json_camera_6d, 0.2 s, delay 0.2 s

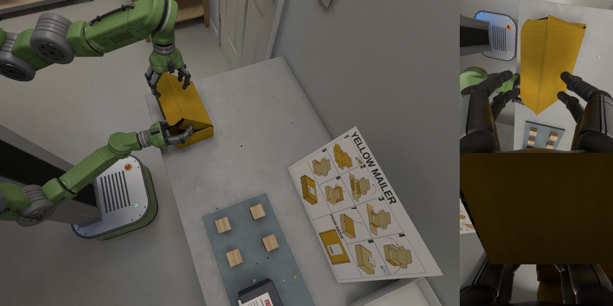R -147 -95 870, 95 -28 14, -30 -92 26, 0, tips 18 -5 146, 18 7 145, -18 7 146, -18 -5 145. L -201 -224 792, -13 44 89, 88 -37 31, 74, tips 19 45 147, 18 -45 147, -18 -45 147, -18 45 147. Base. Camera 885, 3 -37 -93
{"right": {"position": [-0.147, -0.095, 0.870], "rotation": [-0.054, 0.290, 0.955, -0.304, -0.916, 0.261], "gripper": 0.000, "thumb": [0.018, -0.005, 0.146], "index": [0.018, 0.007, 0.145], "middle": [-0.018, 0.007, 0.146], "ring": [-0.018, -0.005, 0.145]}, "left": {"position": [-0.201, -0.224, 0.792], "rotation": [-0.463, -0.819, 0.339, 0.876, -0.365, 0.314], "gripper": 0.074, "thumb": [0.019, 0.045, 0.147], "index": [0.018, -0.045, 0.147], "middle": [-0.018, -0.045, 0.147], "ring": [-0.018, 0.045, 0.147]}, "base": [0.000, 0.000, 0.000]}

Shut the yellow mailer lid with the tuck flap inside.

{"right": {"position": [-0.146, -0.095, 0.872], "rotation": [-0.057, 0.290, 0.955, -0.306, -0.916, 0.260], "gripper": 0.000, "thumb": [0.018, 0.023, 0.128], "index": [0.018, -0.031, 0.118], "middle": [-0.018, -0.030, 0.119], "ring": [-0.018, 0.029, 0.122]}, "left": {"position": [-0.188, -0.206, 0.839], "rotation": [-0.400, -0.854, 0.334, 0.901, -0.298, 0.316], "gripper": 0.074, "thumb": [0.019, 0.045, 0.147], "index": [0.018, -0.044, 0.147], "middle": [-0.018, -0.045, 0.147], "ring": [-0.018, 0.045, 0.147]}, "base": [0.000, 0.000, 0.000]}
